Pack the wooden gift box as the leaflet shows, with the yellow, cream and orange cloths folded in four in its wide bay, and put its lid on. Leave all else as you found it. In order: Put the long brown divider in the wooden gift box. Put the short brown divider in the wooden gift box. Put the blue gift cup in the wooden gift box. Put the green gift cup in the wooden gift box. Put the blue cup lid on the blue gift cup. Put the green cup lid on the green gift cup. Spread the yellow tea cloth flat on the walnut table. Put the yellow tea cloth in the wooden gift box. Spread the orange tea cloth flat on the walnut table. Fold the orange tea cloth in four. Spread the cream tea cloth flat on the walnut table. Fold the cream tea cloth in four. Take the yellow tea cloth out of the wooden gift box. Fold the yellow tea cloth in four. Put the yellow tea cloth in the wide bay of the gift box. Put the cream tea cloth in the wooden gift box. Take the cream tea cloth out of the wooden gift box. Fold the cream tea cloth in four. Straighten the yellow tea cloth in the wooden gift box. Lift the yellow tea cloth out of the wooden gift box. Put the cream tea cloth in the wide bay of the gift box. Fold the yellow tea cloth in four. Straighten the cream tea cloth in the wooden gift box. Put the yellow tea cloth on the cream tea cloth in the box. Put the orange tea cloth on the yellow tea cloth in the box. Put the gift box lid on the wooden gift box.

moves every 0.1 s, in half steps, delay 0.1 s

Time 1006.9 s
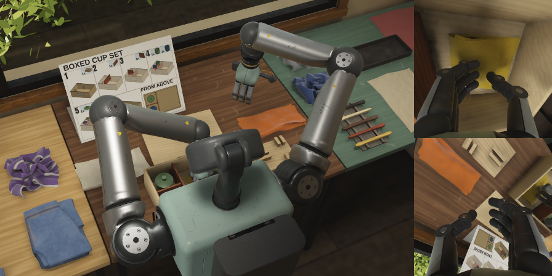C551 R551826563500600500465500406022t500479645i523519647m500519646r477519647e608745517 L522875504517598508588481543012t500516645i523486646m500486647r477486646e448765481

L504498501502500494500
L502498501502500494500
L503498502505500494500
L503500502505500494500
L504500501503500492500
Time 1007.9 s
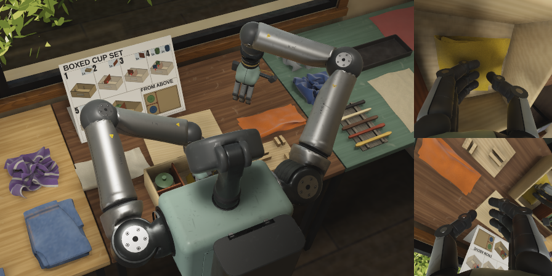C551 R551826563500600500465500406022t500479645i523519647m500519646r477519647e608745517 L525876507527595513586470542012t500516645i523486646m500486647r477486646e442769480

L501508498
L501506498
L501504498
L501502498
hold
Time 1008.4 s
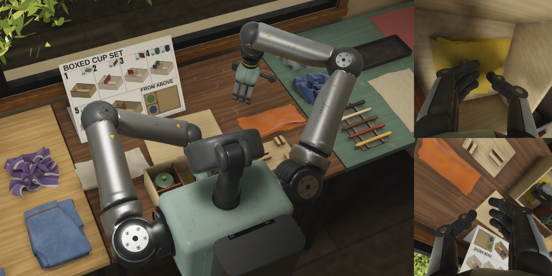C551 R551826563500600500465500406022t500479645i523519647m500519646r477519647e608745517 L525878507527595513586470542012t500516645i523486646m500486647r477486646e443770481

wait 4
L501498498501500498500
hold
L501498498501500498500
hold
L503500500501500498500
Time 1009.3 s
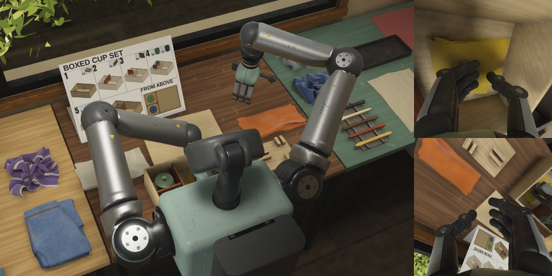C551 R551826563500600500465500406022t500479645i523519647m500519646r477519647e608745517 L526878507528595514585468542012t500516645i523486646m500486647r477486646e442771481

hold
L501500498501500498500
L501498498502500497500
L503498500
L503498500500500497500
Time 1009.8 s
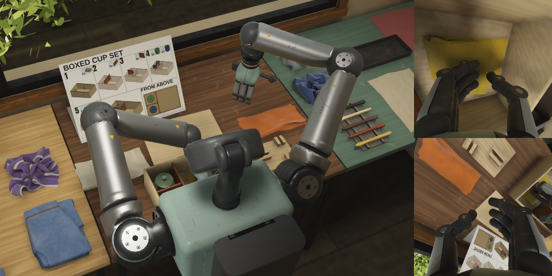C551 R551826563500600500465500406022t500479645i523519647m500519646r477519647e608745517 L526878507530594515585466541012t500516645i523486646m500486647r477486646e442772481

hold
L501500498501500498500
L501500498
L501498498501500498500
hold
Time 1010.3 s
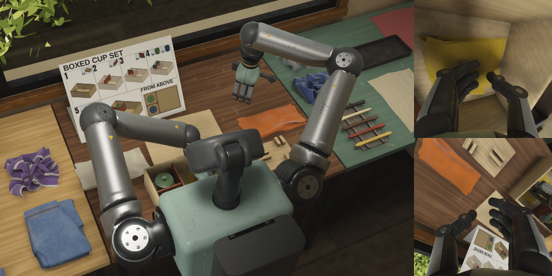C551 R551826563500600500465500406022t500479645i523519647m500519646r477519647e608745517 L527878508531594515584465541012t500516645i523486646m500486647r477486646e441772481

hold
L498500499
hold
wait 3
L500500497
hold
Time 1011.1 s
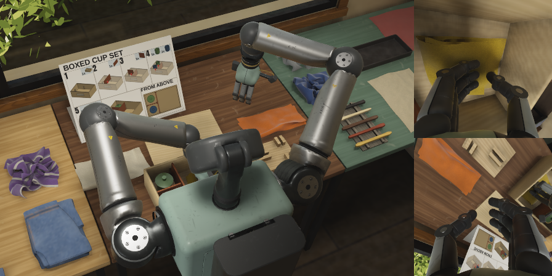C551 R551826563500600500465500406022t500479645i523519647m500519646r477519647e608745517 L527878508532594516584465541012t500516645i523486646m500486647r477486646e441773481

L501500498
L503500500
L503500500
L503498500
hold
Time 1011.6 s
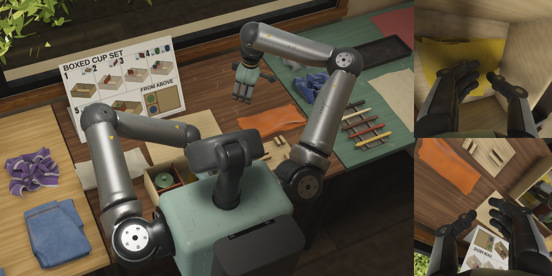C551 R551826563500600500465500406022t500479645i523519647m500519646r477519647e608745517 L528879508532594515584465541012t500516645i523486646m500486647r477486646e442773481

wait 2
L498498496
hold
L495496496
L494494495
L494494495
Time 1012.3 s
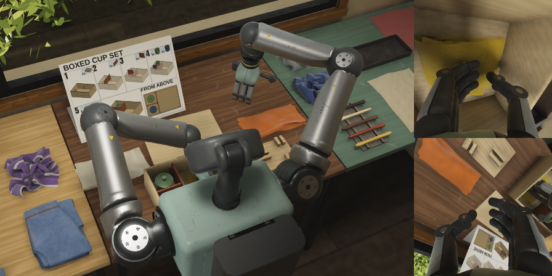C551 R551826563500600500465500406022t500479645i523519647m500519646r477519647e608745517 L527878508532594516584465541012t500516645i523486646m500486647r477486646e441772481

L492494494
L491496493
L489498494e491494495
L489498494e495494496
L492498494
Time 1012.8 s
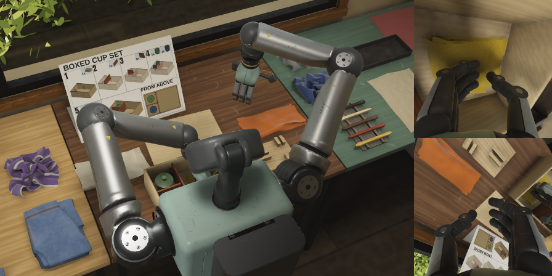C551 R551826563500600500465500406022t500479645i523519647m500519646r477519647e608745517 L525878507532594516584465541012t500516645i523486646m500486647r477486646e439771480

L492498494
L491498493
L489498494
L489498494
L494502495
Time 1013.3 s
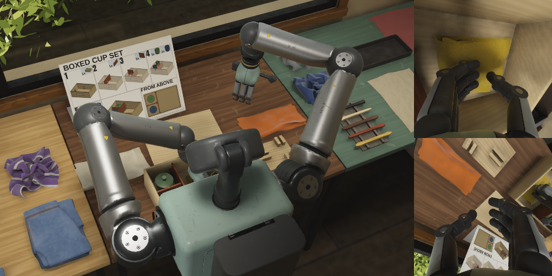C551 R551826563500600500465500406022t500479645i523519647m500519646r477519647e608745518 L523877506532594516584465541012t500516645i523486646m500486647r477486646e437771479

L497506495
L498506496
L501506498
L503504500
L506500499
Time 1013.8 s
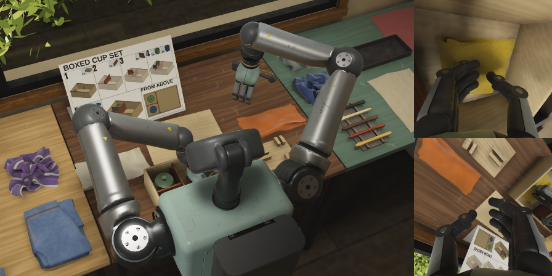C551 R551826563500600500465500406022t500479645i523519647m500519646r477519647e608745518 L522879506532594515584465541012t500516645i523486646m500486647r477486646e437772479

L506498499
L504498501
hold
L501498498
hold
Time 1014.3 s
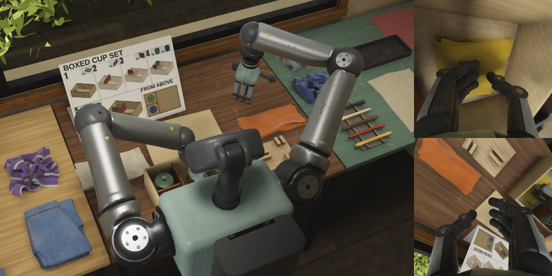C551 R551826563500600500465500406022t500479645i523519647m500519646r477519647e608745518 L524879506532594515584465541012t500516645i523486646m500486647r477486646e438772480

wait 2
L498500499
L500502500
L503500500
L506500499
L506500499
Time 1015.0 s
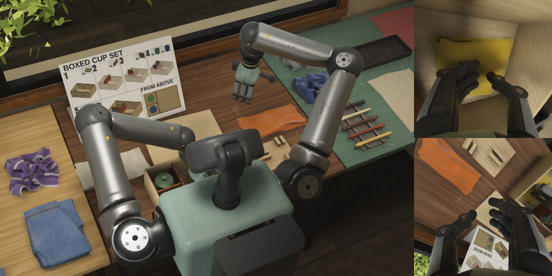C551 R551826563500600500465500406022t500479645i523519647m500519646r477519647e608745518 L524879506532594515584465541012t500516645i523486646m500486647r477486646e439773480

L504500501
L504500501
hold
L504500498
hold
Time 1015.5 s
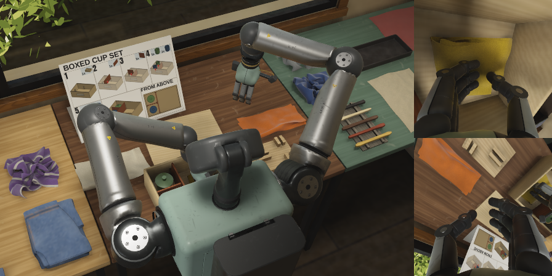C551 R551826563500600500465500406022t500479645i523519647m500519646r477519647e608745518 L525879507532594515584465541012t500516645i523486646m500486647r477486646e440773481

Lm500499500
hold
Li500500501
hold
Lr500499501
L500498500
Lm500499501
L503498500
hold
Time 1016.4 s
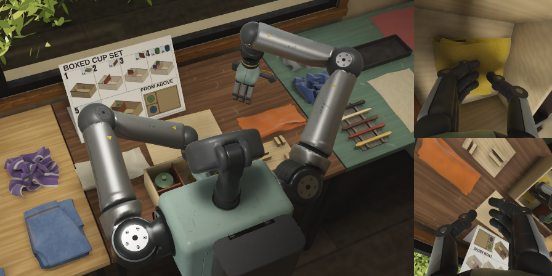C551 R551826563500600500465500406022t500479645i523519647m500519646r477519647e608745518 L526879507532594515584465541012t500516645i523486647m500485647r477486647e440773481

L504500501m500501500
L504500501
L504500501
L504500501
L506500499i500500499
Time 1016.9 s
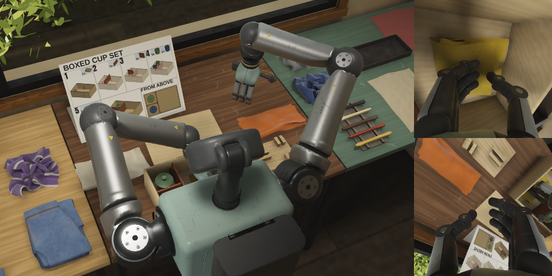C551 R551826563500600500465500406022t500479645i523519647m500519646r477519647e608745518 L527879508532594515584465541012t500516645i523486647m500486647r477486647e442773481

hold
L503498500m500500499
L503498500
hold
L501500498m500499500r500500499
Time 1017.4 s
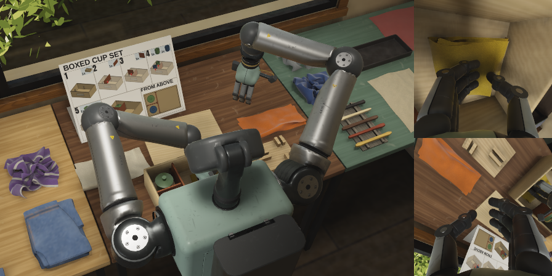C551 R551826563500600500465500406022t500479645i523519647m500519646r477519647e608745518 L528879508532594515584465541011t500516645i523486646m500486646r477486647e442773482

hold
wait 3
L500494497t500505500i500496500m500496500r500496500
L498488499t500508500i500492500m500492500r500492500
L497484498t500511500i500489500m500489500r500489500
L497482495t500509500i500491501
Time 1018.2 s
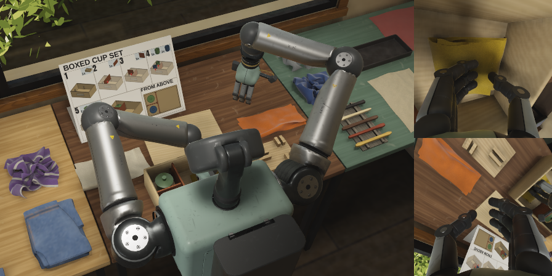C551 R551826563500600500465500406022t500479645i523519647m500519646r477519647e608745518 L528878509532594516584465541021t500520645i523481646m500481646r477481646e442773481

L497480495
L494480495499500502500
L491484495498500506500i500499500
L488490493497500508500
L486496492497500508500
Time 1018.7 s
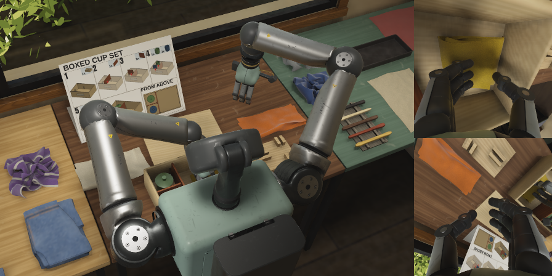C551 R551826563500600500465500406022t500479645i523519647m500519646r477519647e608745518 L526873507528595514585468541035t500527645i523474647m500474646r477474646e442768480

L486496492495500509500
L486496492495500509500
L486498492495500509500
L485498490495500509500
L485496490495500509500
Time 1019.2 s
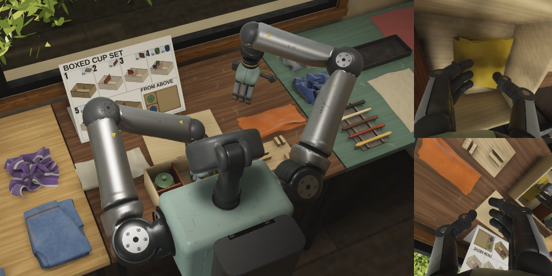C551 R551826563500600500465500406022t500479645i523519647m500519646r477519647e608745518 L522873506521597510587477543035t500527645i523474647m500474646r477474646e444766480

L486496492495500509500
L486498492495500509500
L486498492497500508500e514486498
L486498492495500509500e516486500
L487500490497500510500
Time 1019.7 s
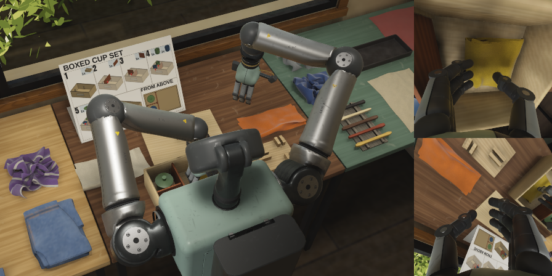C551 R551826563500600500465500406022t500479645i523519647m500519646r477519647e608745518 L518873504512599506589486544035t500527645i523474647m500474646r477474646e448762480

L489502491495500509500
L489502494497500508500
L489502494497500508500
L491502493497500508500
L491502493497500508500
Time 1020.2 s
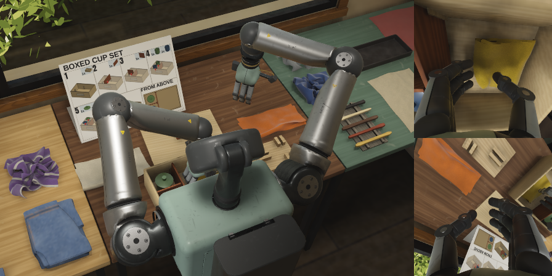C551 R551826563500600500465500406022t500479645i523519647m500519646r477519647e608745518 L515873502505600502590494544035t500527645i523474647m500474646r477474646e451761480

L492500494497500508500
L494500495498500506500
L495500496
L495500496499500502500
hold
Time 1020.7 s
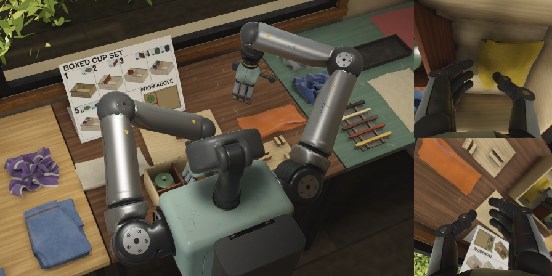C551 R551826563500600500465500406022t500479645i523519647m500519646r477519647e608745518 L514874502500600500590500544035t500527645i523474647m500474646r477474646e454760481

hold
hold
L501500498
L504502498
L506506499
L506508502
